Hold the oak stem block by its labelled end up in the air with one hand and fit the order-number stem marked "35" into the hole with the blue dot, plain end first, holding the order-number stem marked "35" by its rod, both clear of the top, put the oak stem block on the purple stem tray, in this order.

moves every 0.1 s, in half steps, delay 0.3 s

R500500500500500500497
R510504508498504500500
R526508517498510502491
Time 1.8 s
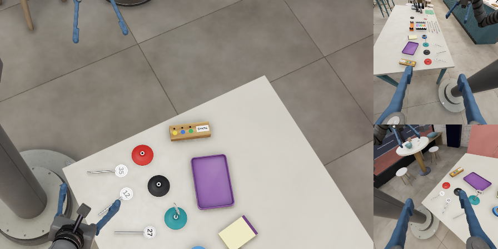C566 R455838346515561578596509474124e386852272 L453832459519563425403502478124e377824550

R551518537494518504500
R576528556492526506492
R592538576490534506500e581518544
R598544589488538506494e590524558
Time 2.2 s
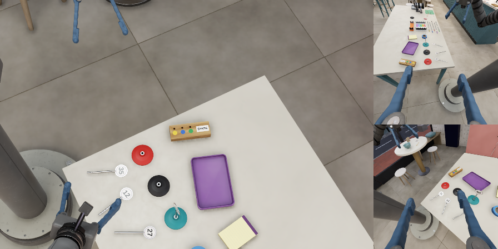C566 R457839348516562577595510472115e387853272 L453832459518563425403502478124e377824550

R595548602488540506500e592528570
R587550610488542506493e592526578
R573554616488544506500e588514572
R559558620486546508493e588496560
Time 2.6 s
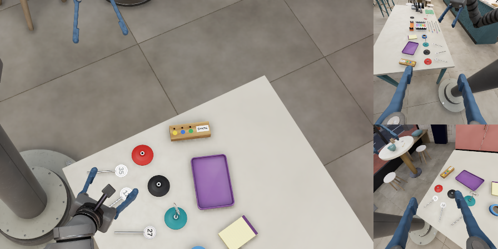C566 R468844357524566571590512458104e398855278 L453832459518563425403502478124e377824550

R545560615486544506500e585480548
R535560605488542506500e583470542
R527558597488540506493e591442526
R528560591490538506500e610400513
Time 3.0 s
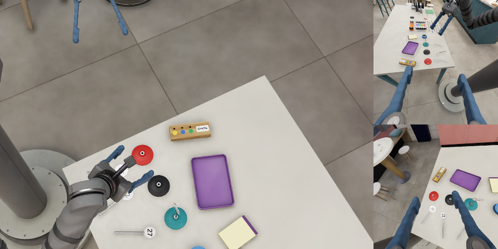C566 R481853377537573557576512436090e412857288 L453832459518563425403502478124e377824550

R536562587490538506500e626362515
R546568585488540508493e637342538
R556576585488542508500e636346578
R564584584486544508497e623370615
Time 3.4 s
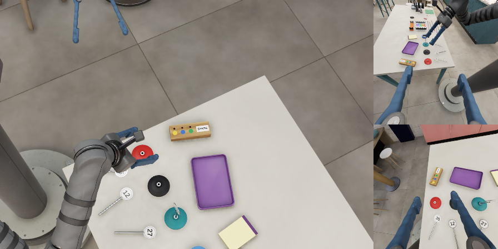C566 R486862393545578544561510421083e427849293 L453832459518563425403502478124e377824550

R568590584486546508500e602406643
R568594580486544508500e576446654
R564600574486542508500e554472655
R556596563488534506500e536484637
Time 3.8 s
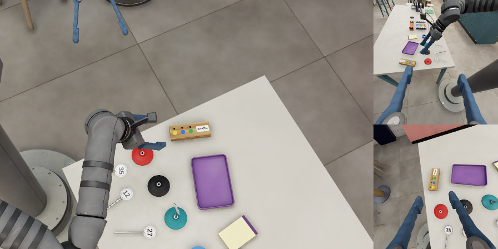C566 R494874406549583528541506409073e448827303 L453832459518563425403502478124e377824550

R545584547492526504500e523488607
R531562529e512492572
R518538516e505494538
hold
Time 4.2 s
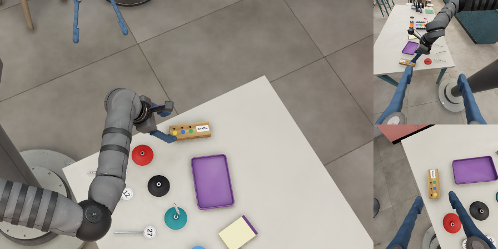C566 R504889417549586511521501402073e458820326 L453832459518563425403502478124e377824550

hold
hold
hold
R504516502e500498506
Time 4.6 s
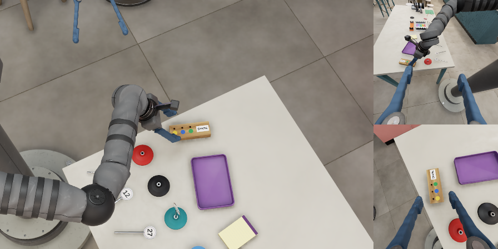C566 R507895420549587508516500401073e459819335 L453832459518563425403502478124e377824550

R508532502e502498514
R514552502e501500520
R518560502e501504524
R516558502e499506524
R512548502500500500460e499504520
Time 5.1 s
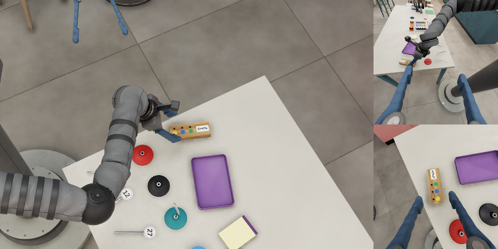C566 R507896420549587508516500401073e459819336 L453832459519563425403502478124e377824550

R506532502500500500460e500498516
R504518500500500500460e502492510
R502508500500500500460
R500502500500500500460
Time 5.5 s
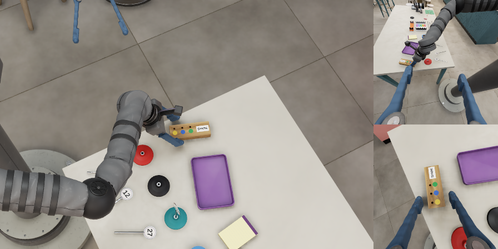C566 R510905421549587508516500401073e459819340 L453832459519563425403502478124e377824550

R500502500500500500490
R500502500500500500490
R500502500500500500490
hold
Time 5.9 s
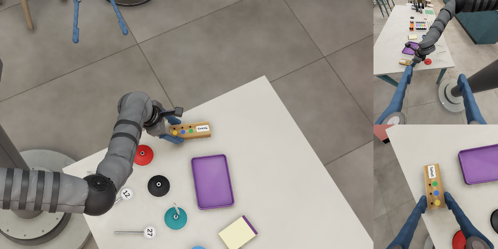C566 R511908421549587508516500401047e460818341 L453832459519563425403502478124e377824550

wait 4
R496484496500498500500e506476494 L512510486502506500496
R492464492500496500500e510452488 L523520471504512500487
R486446486500488500500e511438470 L535532457506518500500e578494490
R479440481500480500500e509438454 L541536449506522500500e599528471
R475440475500474500500 L547538445508524500500e611550457
R467440465500468502500 L556544432510530500489
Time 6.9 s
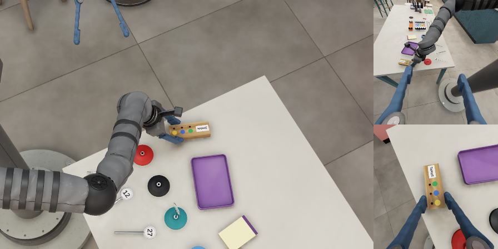C566 R510906420550586508517500401047e460816341 L454833457517564425402502480124e379822550

R457438453500460502500 L568552418512536498481
R448440439500454502500 L580560406514540498500
R440446430500450500500 L585564400514542498490
R436454422500448500500 L587566400516544498500
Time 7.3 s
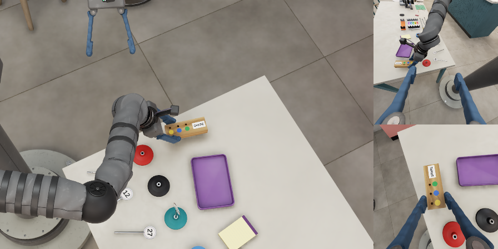C566 R507898418549586513526500404047e461807333 L460838450509566425400502491106e395828545

R434462418500448500500 L585566400516544498491
R432470414500448502500e449458375 L583570398516544498500
R430476414500448502500e441458382 L577574398516542498500
R430482414502450502500e437460388 L567580398514540498500
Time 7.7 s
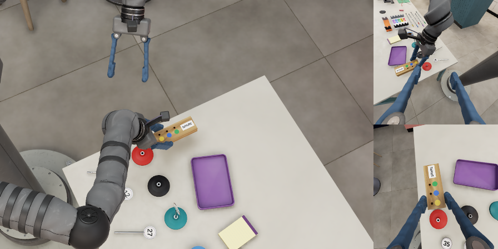C566 R498889407543586525551499414047e458799314 L474849435491571430401503515082e420833530

R432488416502450500500 L557584400514536498500
R438492426502456500500 L540582413510526498500
R448496439500464500500 L522572429506516498500
R463498461500476502500 L509552454
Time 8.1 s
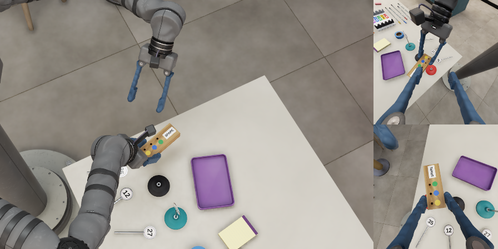C566 R488884394535587536573499432047e450793296 L486860419476576440408501538073e440831510

R479500479500486502500 L501530474
hold
hold
hold
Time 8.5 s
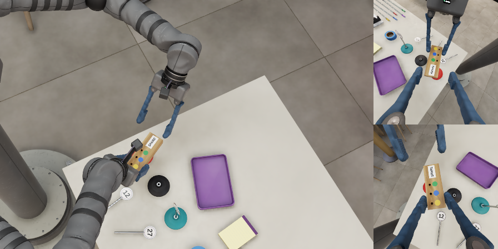C566 R479883383526586543586500448047e442789284 L491871407469578446413499549073e448830495

L500500500
hold
L498510496
L494524486
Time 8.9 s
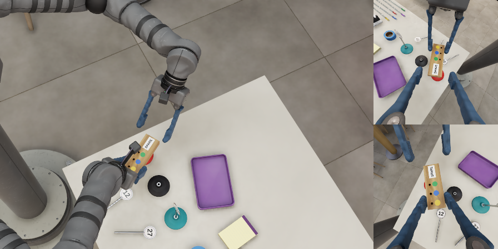C566 R478884382524587544587500451047e441788283 L491873405469579446413500549073e448831494

L487540476
L481554468e489538478
L481554466
L481546470
L489530480
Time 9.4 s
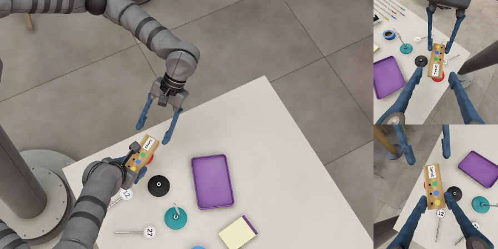C566 R478884382524587544587500451047e441788283 L491876404469579446413500549073e448833494

L494516488
hold
L498502498500500500460
L498502500500500500460
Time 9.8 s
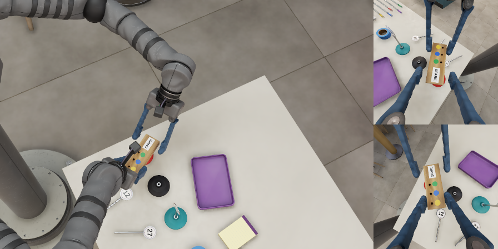C566 R478884382524587544587500451047e441788283 L488883399469579446413500549073e446838491

L500500500500500500460
hold
R500498500 L500500500500500500460
L500500500500500500460
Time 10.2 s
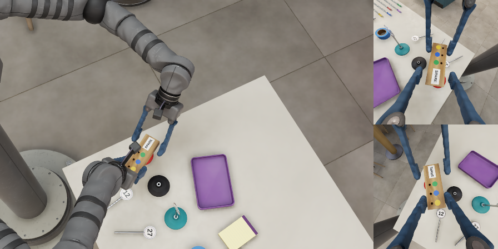C566 R478884382524587544587500451047e441788283 L487884399469579446413500549073e446838490

R500500500500500500525 L500500500500500500490
R500500500 L500500500500500500490
L500500500500500500490
hold
hold
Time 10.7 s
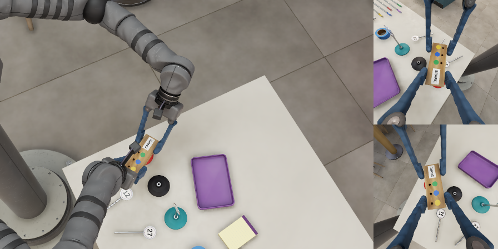C566 R478883382524587544587500451047e441788283 L487884399469579446413500549047e446838490

hold
hold
R496488494
R492470488
R481448480498506502500
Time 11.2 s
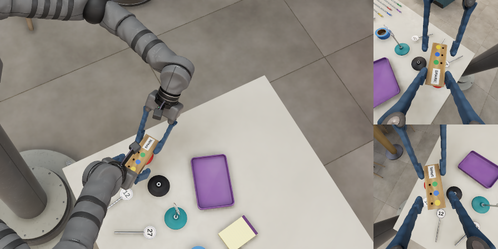C566 R478883382524587544587500451072e441788283 L487884399469579446413500549047e446839490

R471430475494516506497e473448481
R465432475490526512500e482442490 L496502514500498500500
R466442483488534516489 L493504532500494500500
R468468495487538520500 L483506552502484498500
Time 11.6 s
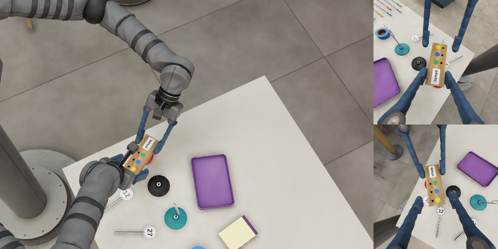C566 R476879380525587543586501449072e439786281 L487884399469579446413500549047e446838490

R468492507487542522482 L474508563504472496500
R464516517485542522500 L464508565508462494500
R459534521485542522491 L456506561508454492500
R453548523485542520500 L449506555510452492500e414536584
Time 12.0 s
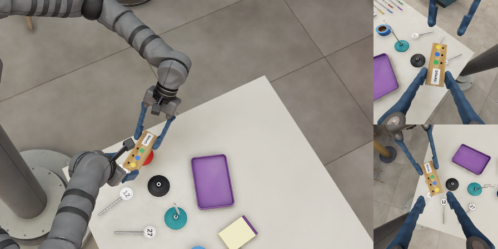C566 R471870378524591534576504435056e437779280 L486885403473579445411500545047e444839494

R447554521487542520491 L443506552510450492500
R441560520487542520500 L439508546510450492500
R436562514487542520491e546534569 L439510542510450492500
R438564514485542520500 L437512538510450492500
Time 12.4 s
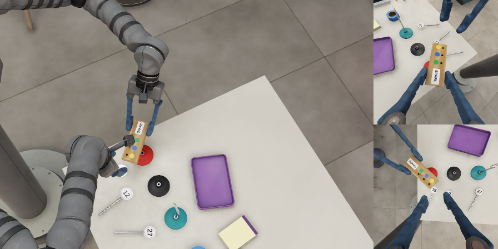C566 R465875381519596521559506419038e444778290 L479886413490583445403503523047e433844508

R444566511485542520493 L435516532508450492500
R456568513487542520500 L441526522508452492500
R466570515487540520500 L450534509508452492500
R476570513488534518500 L464540497508458494500
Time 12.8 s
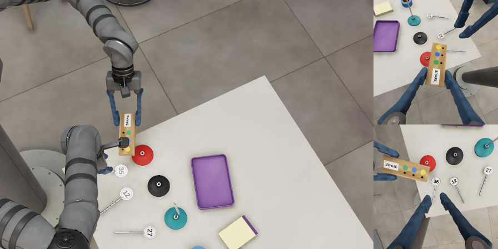C566 R457884383513598512541506409025e452783300 L471887419506586449400507499047e420849519

R482566510490528514500 L470544489506466494500e486518492
R488550506494518510500 L480534487504478496500e502504496
R494530504 L486522490e506494500
R498514502
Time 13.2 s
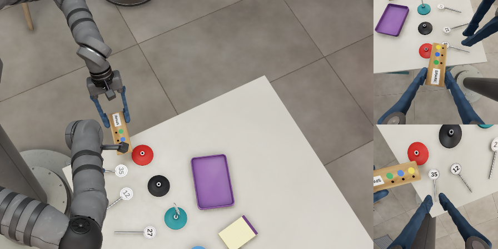C566 R451895385504600503520502402019e456792309 L463892421522587456404512475047e410853522

hold
hold
hold
R504518500500502500500 L512504484
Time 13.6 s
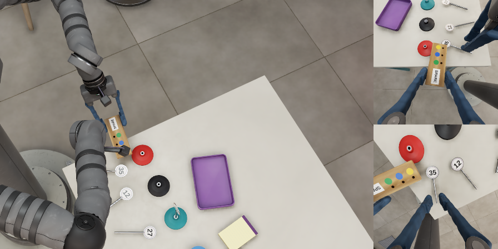C566 R449901386500600500512500401019e458797312 L460897420528588460407514466047e410853521

R506534502500506500500 L521512469500502500500e529506471
R508550500 L527522457500504500500e537510463
R506554500 L527528457e535508463
R504546500 L519530467500504500500
R502536500500502498500 L512528482
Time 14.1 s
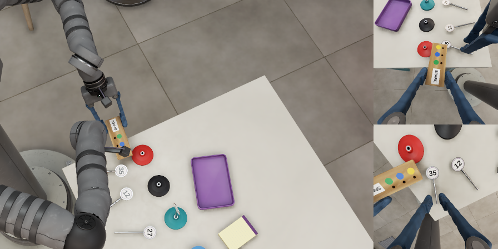C566 R450903386500600500511500401019e458799312 L461897418528588460407514466047e412854520

R500522500 L506518492
R500512500
hold
hold
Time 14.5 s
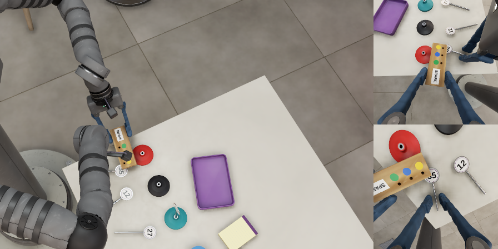C566 R451910386500600500509500400019e458804314 L465901413526588460406514468047e416855515

hold
R500506500500500500491
R500506500500500500491 L500502500502500500500
R500506500500500500491
hold
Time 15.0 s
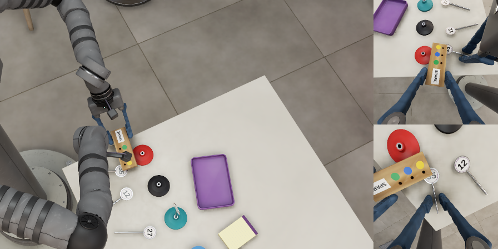C566 R451911386500600500509500400019e458805314 L465903412527587459406514468047e416855515

R500504500500500500490 L500502500
hold
hold
hold
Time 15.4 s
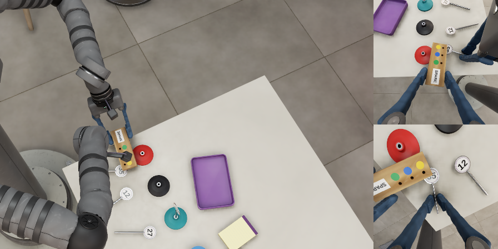C566 R451911386500600500509500400006e458805314 L465903412527587459406514468047e416855515

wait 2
L500486506500500502500
L504470512496498504500
L522446505486496510500
R500500500 L540434495478494515500
R500482498 L544444487476494515500
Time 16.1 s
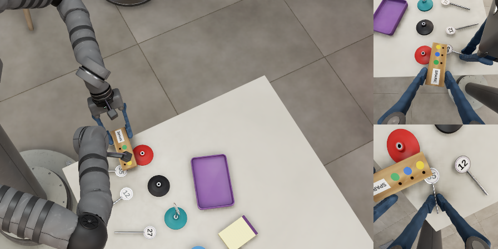C566 R451912386500600500509500400005e458805314 L465903412527587460406514468047e416855515

R502458498502498498500 L538460483480496513500
R508424498506494488500e495440476 L533474479484496510500
R518398500511488478500 L537478473484496510500
R536386503515484470500 L541478469484496510500
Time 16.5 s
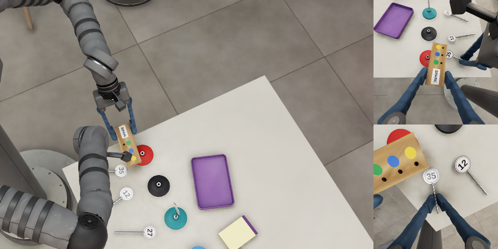C566 R451911386500600500509500400005e458805314 L469895412522586453407505465047e418853516

R556384509517480464500 L545478465482494512500
R576388514519478461500 L545478463482494512500
R594392517521478459500e471436451 L545478463482494512500
R604398515521478457500e467446445 L543478461482494512500
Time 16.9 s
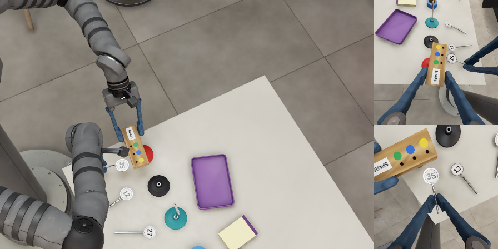C566 R453898386510599505514504401005e456795309 L475891409518582446407496463047e420853513

R608404511521478457500e464460441 L543478461480496513500
R604414503521478457500e458476435 L543478461480494513500
R600422495521478457500 L543478461480494513500
R592430488521478455500 L543478461482494510500
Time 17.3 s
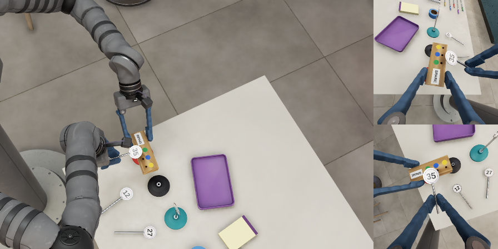C566 R466881388529594517526510404005e452785301 L482888403514578439409486461047e424854508

R582440482521478455500 L539478463484496510500
R569450478521478455500 L533480467486496508500
R557460478521478457500 L525482475488496508500
R538472487521478463500e434598422 L516488484
